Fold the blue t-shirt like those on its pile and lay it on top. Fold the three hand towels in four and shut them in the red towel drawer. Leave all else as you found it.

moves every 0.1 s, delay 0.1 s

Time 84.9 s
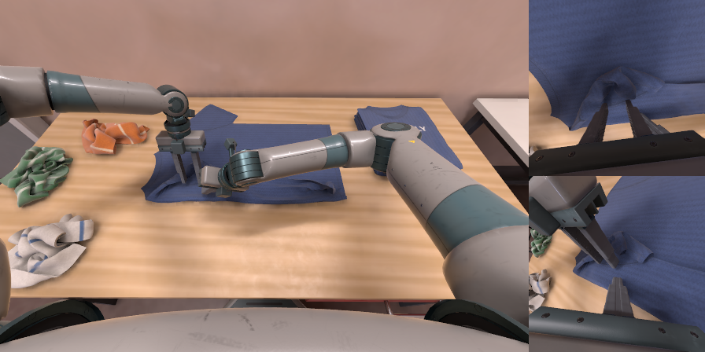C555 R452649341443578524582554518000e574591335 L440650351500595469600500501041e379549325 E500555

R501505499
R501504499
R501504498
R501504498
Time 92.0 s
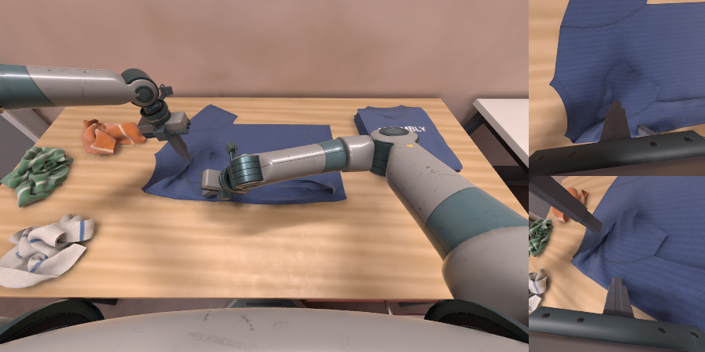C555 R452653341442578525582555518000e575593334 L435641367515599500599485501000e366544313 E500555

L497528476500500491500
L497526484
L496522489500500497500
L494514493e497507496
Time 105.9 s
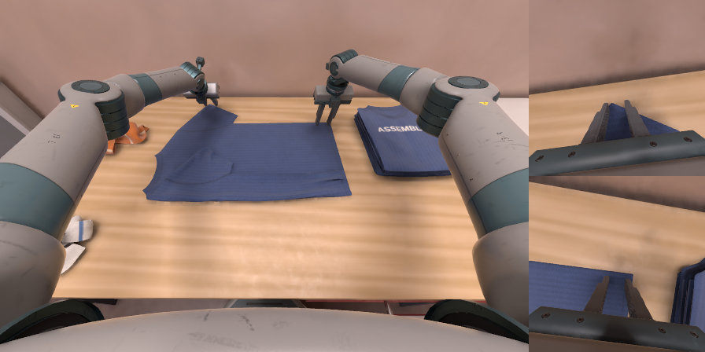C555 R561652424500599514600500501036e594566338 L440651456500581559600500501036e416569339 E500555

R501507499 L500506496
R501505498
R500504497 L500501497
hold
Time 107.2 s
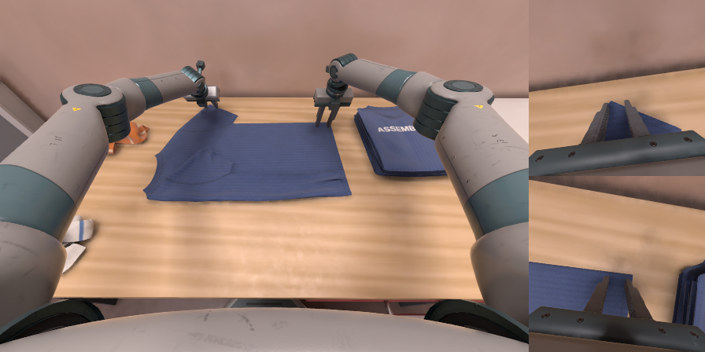C555 R562654425500599515600500501036e593567338 L440653456500581559600500501036e416570339 E500555

R498503498500500500495 L501502498500500500490
R497503498
R497503498500500500495 L501502497499500500495
R496503498 L502502497
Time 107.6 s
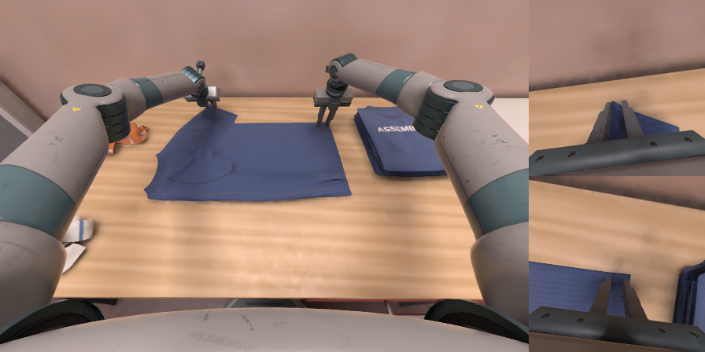C555 R562654425500599515600500500025e593567338 L440653456500580560600500501025e415570339 E500555

R496502498500500500494 L502502497499500500495
R495503498
R495503498500500500495 L502502498500500500495
R495503498
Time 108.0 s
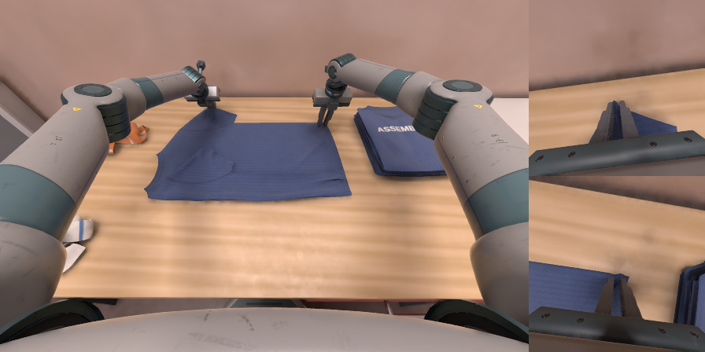C555 R561654425500599515600500500015e592567338 L441653456500581559600499501015e416570339 E500555

R496502498500500500497 L502502498500500500497
R496503498
R496503498 L502502498499500500495
R495503498
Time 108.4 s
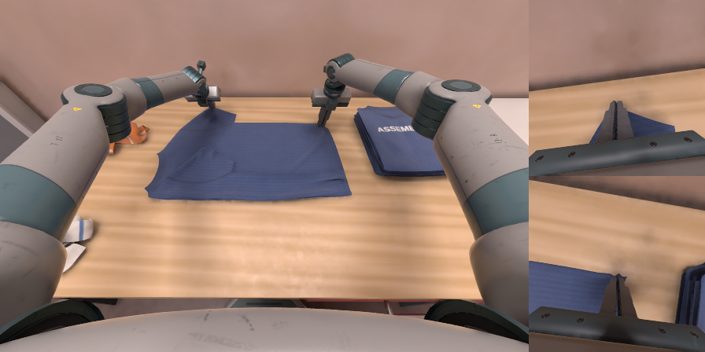C555 R560654425500599515600500500005e592567338 L441653456500580559600499501004e416570339 E500555

R495503498 L502502498
hold
hold
hold
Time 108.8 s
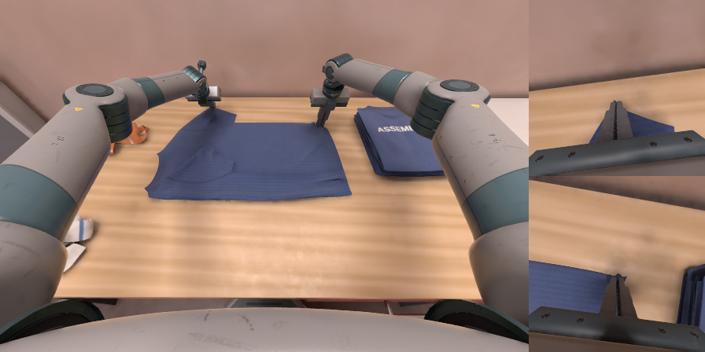C555 R559654425500599515600499500005e591567339 L442653456500581559600499501003e417570339 E500555

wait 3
R499501498 L501497496500500500500
R499499497501500500500 L501492495501500500500
R499496497503500500500 L500485492
R499493496505500500500 L499477490502500500500
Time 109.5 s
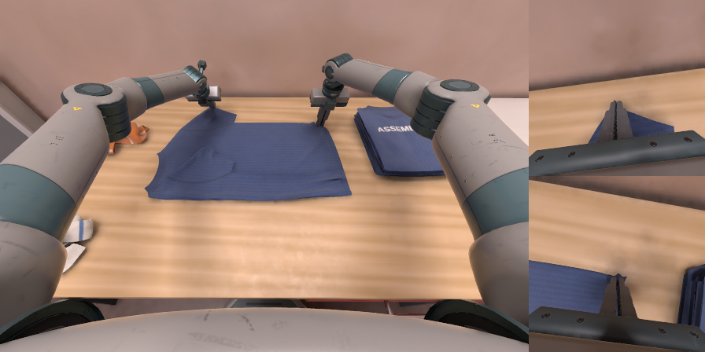C555 R559654425500599515600499500005e591567338 L442653456500581559600499501003e415570339 E500555

R499489495506500501500 L500470487503500500500
R500487495507500501500 L500466485503500500500
R500486494507499501500 L500466483503501500500e476476495
R500487494507499500500 L500467482503501500500
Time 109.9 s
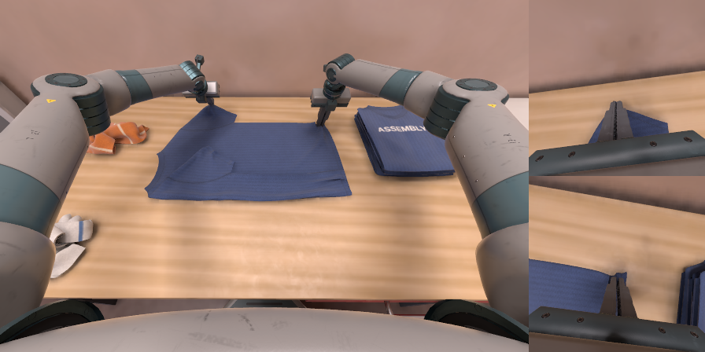C555 R558652424500598521600500500004e598565336 L442645452499579561600500501003e407563337 E500555

R500487493507500500500 L500469481503501501500
R500488493507500500500 L500470479503500500500
R500488493508500501500 L500471478503500500500
R500489492508500501500 L500472477503500500500
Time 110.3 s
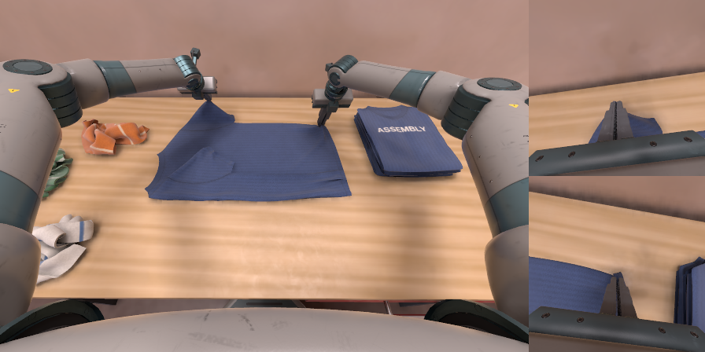C555 R559649422500596529600500500004e605564333 L442635447499577564600500501003e398556335 E500555

R500489492508500501500 L500474477503500500500
R499490492508500500500 L500475476503500500500
R500491491508500500500 L500477473503500500500e480487490
R500491490508500500500e514496493 L500477471504500500500
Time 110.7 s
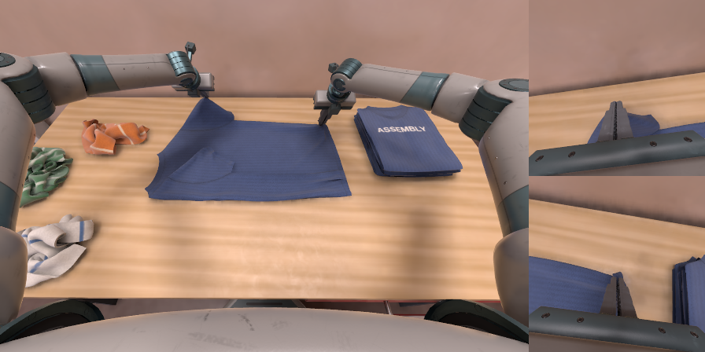C555 R559645420500593537600500500004e611562330 L442627440499574567600500501003e390552331 E500555

R501491488508500500500 L500477468504500500500
R500490487508499500500 L500477466504500500500
R500492486508500500500 L500478464504500500500
R499493486508500500500 L500480463504500500500
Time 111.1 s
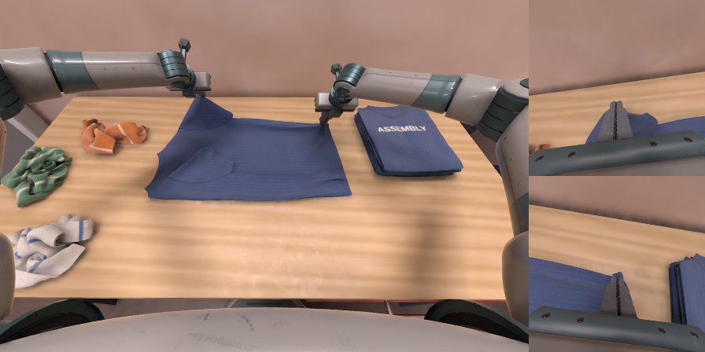C555 R559642417500589545600500500004e617560327 L442619430499571570600500501003e382547327 E500555

R500494486508500500500 L501482463504500500500
R500494486508500500500 L500484463504500500500e483495487
R501495487508500500500 L500486463504500500500
R500495487508500501495 L500489463504500500500
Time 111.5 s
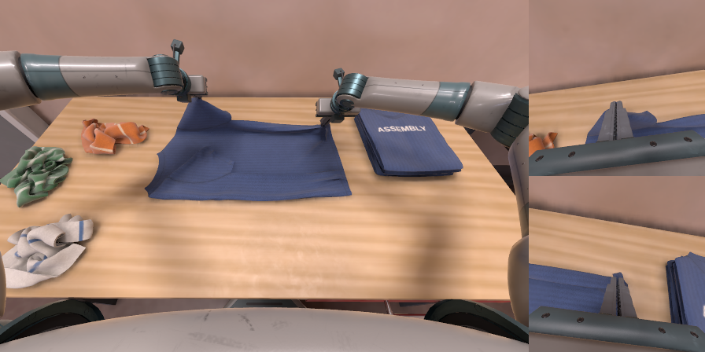C555 R559640413500585553600500501004e622561324 L442613419499568574600500501003e375545322 E500555

R500497488508500501500 L500493464504500500500
R500498488509500500500 L501497466504500500500
R500500489509500500500 L501503468504500500500
R500502490509500500500 L501508469504500500500e491510493
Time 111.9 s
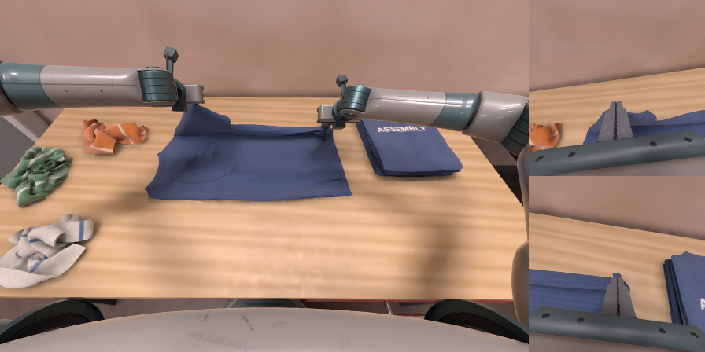C555 R559639410499579561600500500002e626563321 L442611408499564577600500501003e369546317 E500555

R500503491508500500500 L500514469504500500500
R499504490508500500500 L500518469504500500500
R500505490509500500500 L501522470504500500500
R500505491509500500500 L500524471504500500500
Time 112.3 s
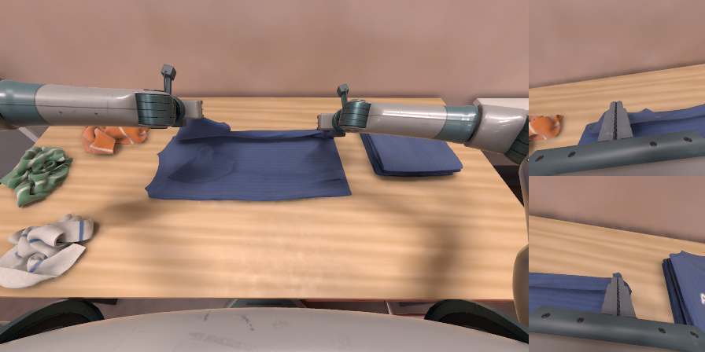C555 R558640407500573568600500500002e629567318 L442614398499561579600500501003e366550314 E500555

R500506491509500500500 L501525473504500500500
R500505492508500500500 L501525475504500500500e498522496
R500505492507499500500 L501525478504500500500
R500505492506499500500 L501524479
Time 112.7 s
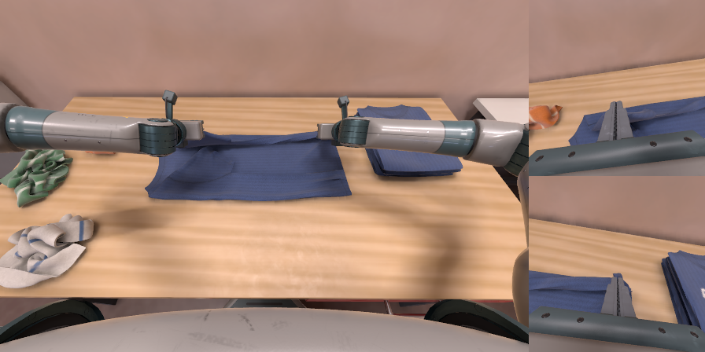C555 R559642404500567575600500500002e631572315 L442622389499557582600500501003e365558312 E500555

R500506493505500500500e501509496 L500525481502500501500
R500506493505500500500e500509497 L500525482
R500506494505500500500 L500527483502500500500
R500506494505500500500 L500527485
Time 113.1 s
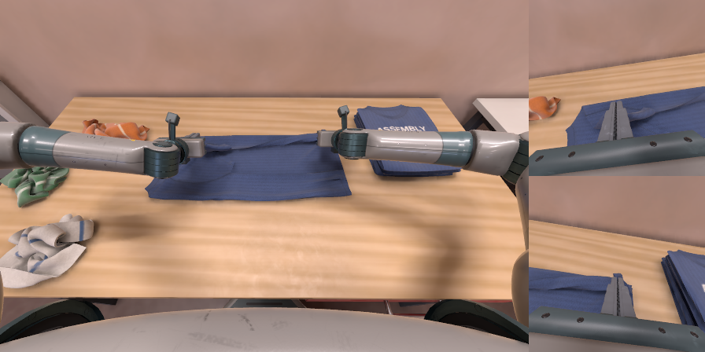C555 R559645402499562578600500501002e631576313 L442631383499555583600501501003e365564311 E500555

R500506494504500500500 L501526487e503519498
R500505495504500500500 L501523489501500500500e504516499
R500504496 L501519492e504512500
R500504497502500500500 L500515494501500500500e503511499
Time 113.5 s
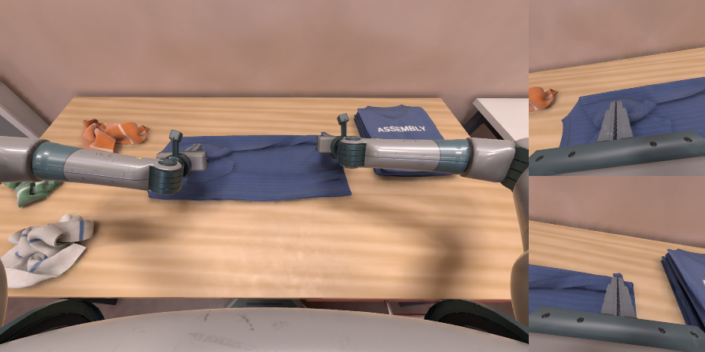C555 R559647401499558581600500501002e632579312 L442639379499554584600500501003e365571310 E500555

R500502498502500500500 L500509496
hold
L500501499
hold
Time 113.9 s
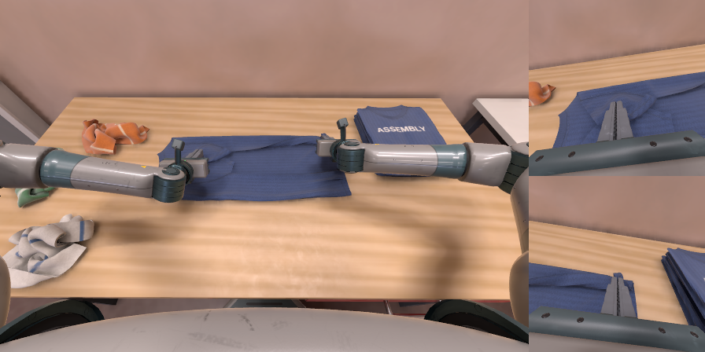C555 R559648400499556583600500501002e632581311 L443644378499553585600500501003e366574310 E500555

hold
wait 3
R500498496 L500499496
R500498492501500500500 L500499492501500500500
R500498488 L500499488
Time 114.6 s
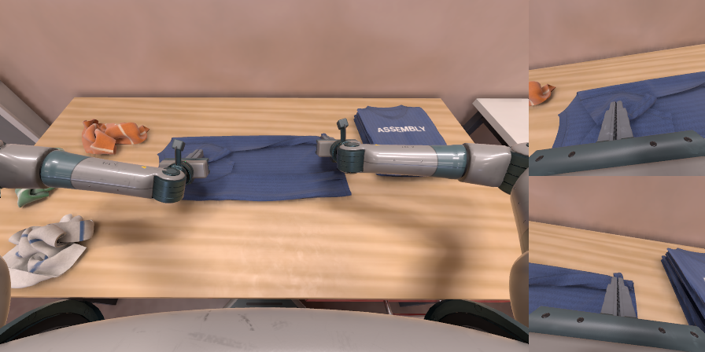C555 R559648400499556583600500501002e632581311 L443644378499553585600500501003e366574310 E500555

R500499486502500500500 L499500486502500500500
R501499486502500500500 L500500485
R500499485503500500500 L500500485502500500500
R500498485 L500499485e499504498
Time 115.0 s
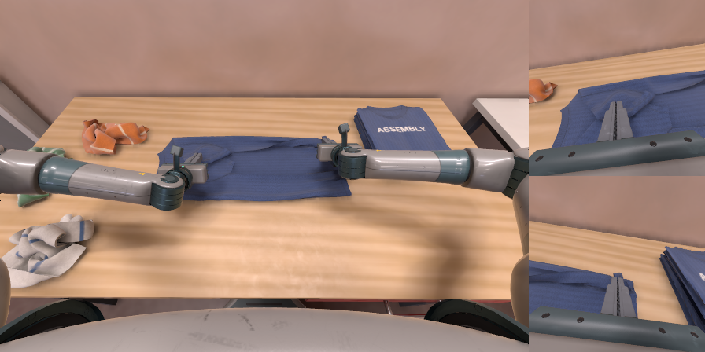C555 R559648396499555584600500501002e633582309 L442644374499552585600500501003e365576308 E500555

R500499485502500500500 L500500485502500500500e500505498
R501499486502500500500 L500500486
R501499488502500500500 L500500488
R500499491
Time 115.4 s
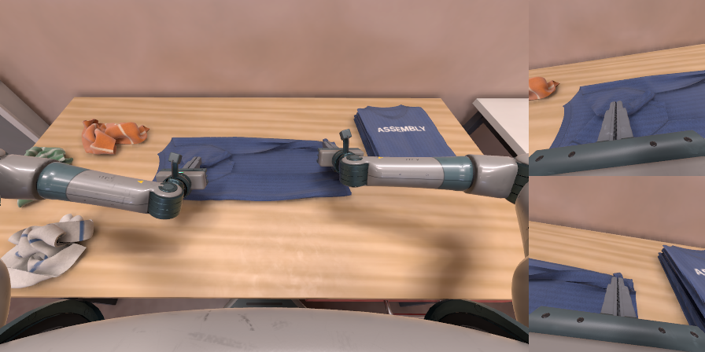C555 R559648391499553585600500501002e634584307 L442644369499550586600500501003e365577307 E500555

hold
R500499498
hold
hold
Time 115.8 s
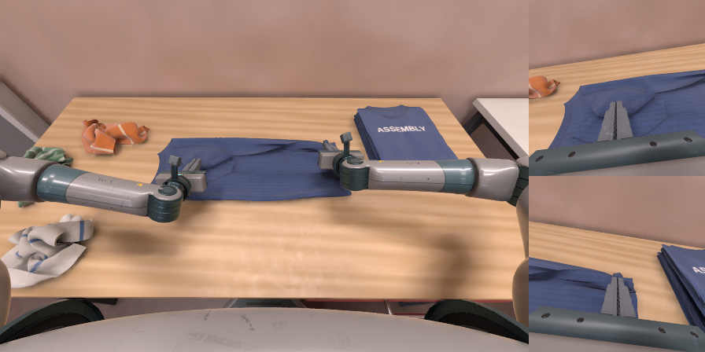C555 R559648390499552586600500501002e635584306 L442644368499550586600500501003e365578307 E500555

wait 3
R500500499 L499501496
R500501500 L499503493
R500502501 L499504490
R500502501 L499505489
R501502501 L499505489
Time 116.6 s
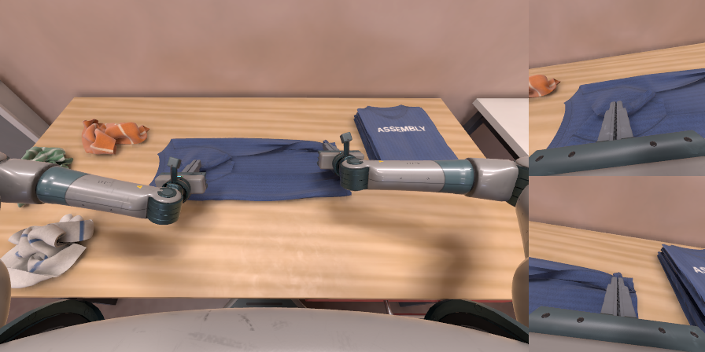C555 R559648390499552585600500501002e635585306 L442645367499550586600500501003e364579306 E500555

R501502501501500500540 L500505490501500501540
R501501501501500500540e498499503 L500503493501500501540
R500501500500500500536 L500502496500500500536
R500499500500500500500 L500500498500500500500
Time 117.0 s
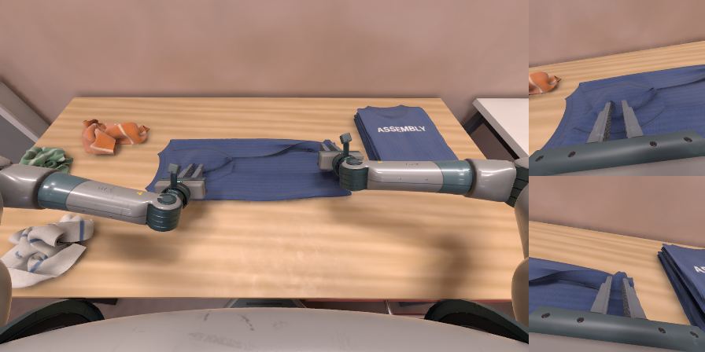C555 R559649391499551586600500501039e635585306 L442647364499550587600501501039e364581305 E500555

hold
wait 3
R500499498 L500499498
R500498494498500500500 L500498493498500500500e500495502
R500498488496500500500 L500496486496500500500e498493501
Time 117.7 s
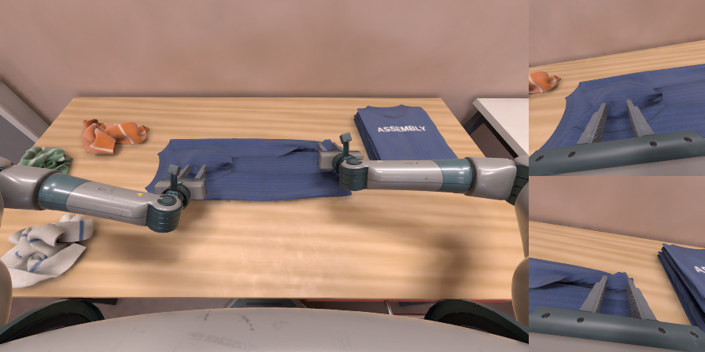C555 R559649391499552586600500501044e635584306 L442647363499550587600501501045e364581305 E500555

R500496480493500500500 L500494477493500500500e495490500
R500495475491500500500 L499493471491500500497e493491497
R500492473489500500500 L498491473489500499500e492486497
R501491476488500500496 L497489478488501499500
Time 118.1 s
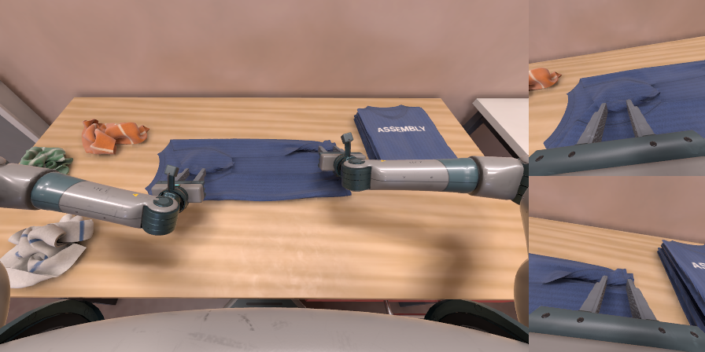C555 R559648386499557582600500501044e636582306 L442646358499555583600500501041e363579305 E500555

R503489480487499501500 L496488485487501498500
R504488484487499502500 L494487489486502498496
R505486486487498503500 L491485491486502497500
R507484488487498503495 L489484492487502497497
